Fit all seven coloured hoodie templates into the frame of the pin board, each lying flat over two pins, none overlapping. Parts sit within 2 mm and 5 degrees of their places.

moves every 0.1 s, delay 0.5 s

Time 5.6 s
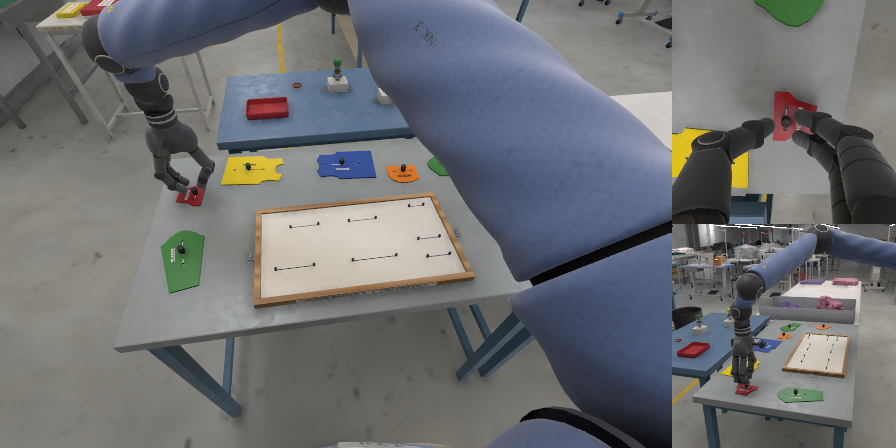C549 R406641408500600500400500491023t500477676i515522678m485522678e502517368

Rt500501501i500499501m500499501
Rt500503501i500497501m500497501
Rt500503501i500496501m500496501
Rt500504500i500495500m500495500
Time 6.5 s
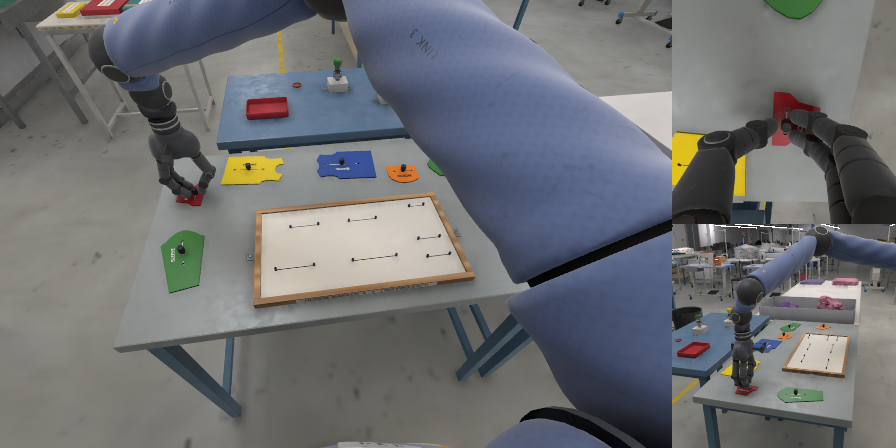C549 R406643408500600500400500491011t500482677i515516678m485516678e501518368

Rt500505497i500496497m500497497
Rt500506497m500497497
Rt500507498i500495498m500495498
hold
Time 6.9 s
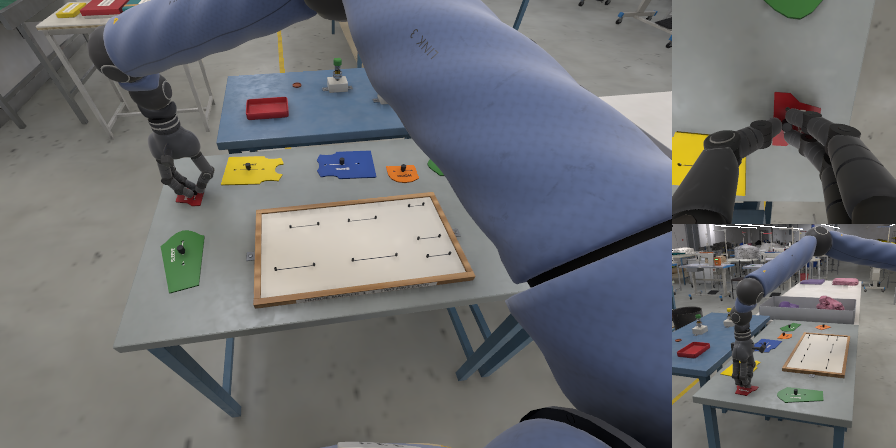C549 R406643408500600500400500491002t500486677i515510679m485510679e501518368

hold
hold
R500494499
R500488499
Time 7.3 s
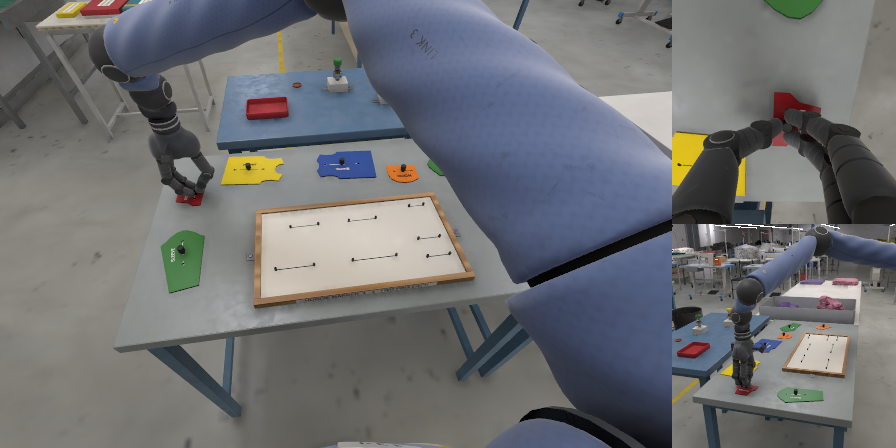C549 R406643408500600500400500491000t500487676i515510678m485510678e501518368

R500481499
R501477498500499500500
R506476498500497500500
R512477498500494500500
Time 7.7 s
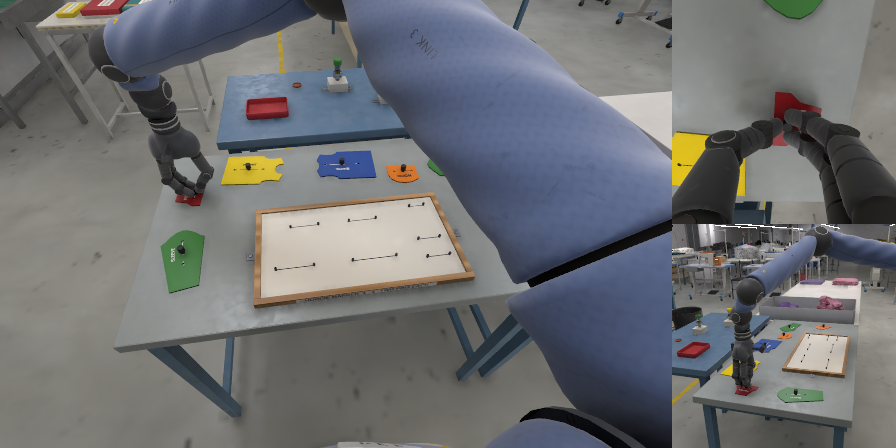C549 R406642408500600500400500491000t500488677i515510678m485510678e501518368

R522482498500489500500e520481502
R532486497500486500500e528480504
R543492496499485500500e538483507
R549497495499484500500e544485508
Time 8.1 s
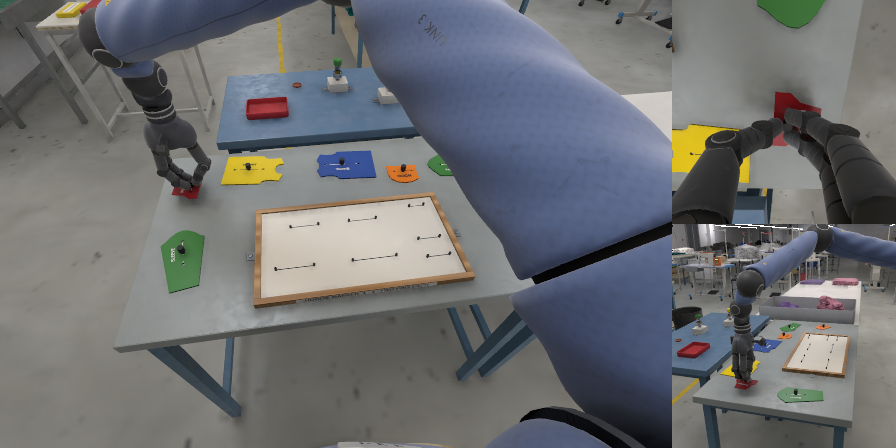C549 R407634408500600500401500489000t500488677i515510678m485510678e504512367

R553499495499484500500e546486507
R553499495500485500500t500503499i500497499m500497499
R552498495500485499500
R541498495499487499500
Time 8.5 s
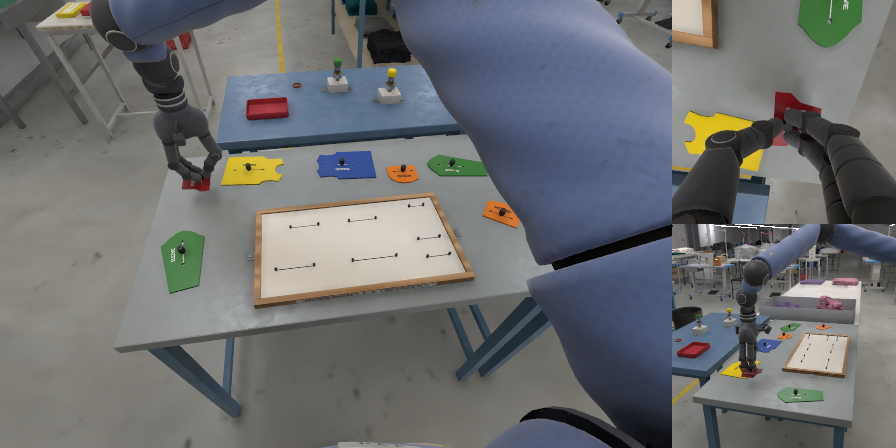C549 R420628407500600500404500471000t500488677i515510678m485510678e517503369

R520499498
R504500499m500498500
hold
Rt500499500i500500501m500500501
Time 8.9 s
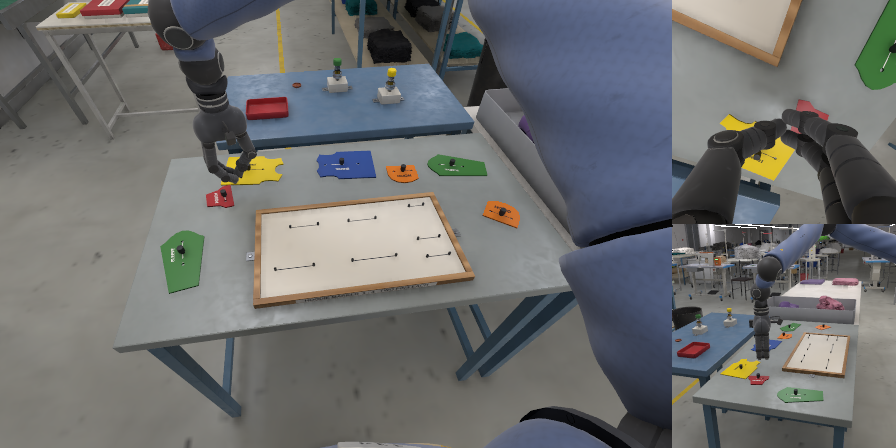C549 R442628405499600500414500449000t500492675i515506677m485506677e537496371

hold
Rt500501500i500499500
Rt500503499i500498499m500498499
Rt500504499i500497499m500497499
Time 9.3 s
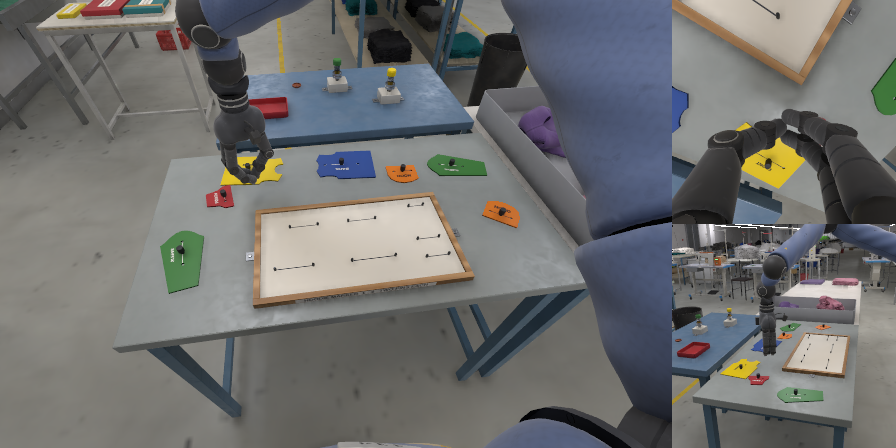C549 R447628405500600500417500444000t500492675i515506677m485506677e542496371

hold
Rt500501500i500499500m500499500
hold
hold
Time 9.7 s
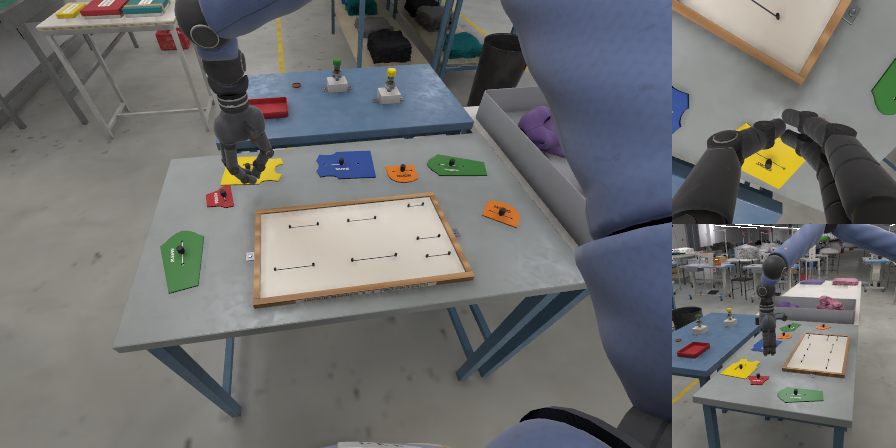C549 R448628405500600499417500444000t500492675i515506677m485506678e542495371

hold
hold
hold
R499499499
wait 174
R477506500t500501500
R455513501t500495500i500505500m500505500
R444517501501500500500t500487501i500514501m500514501e445521498
R448515501t500483500i500518500m500518500
R469508499t500487500i500514500
R490501499
hold
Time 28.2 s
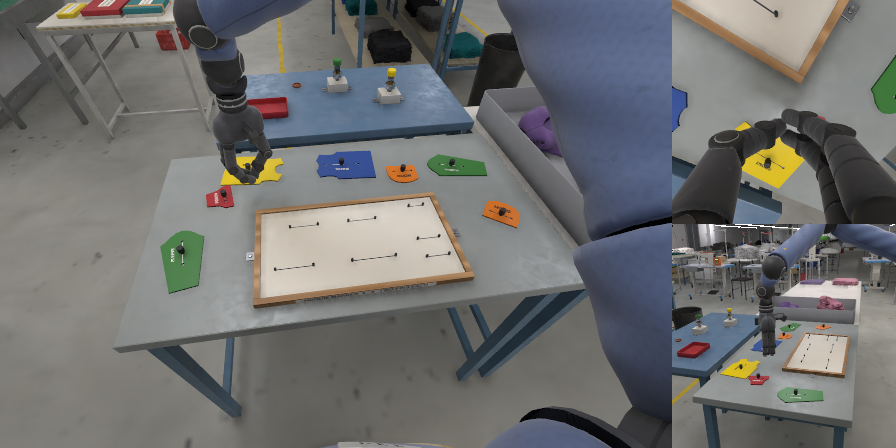C549 R438631406500600499417499444000t500491676i515507678m485507678e532500372

hold
hold
hold
R500504500i500499500m500499500
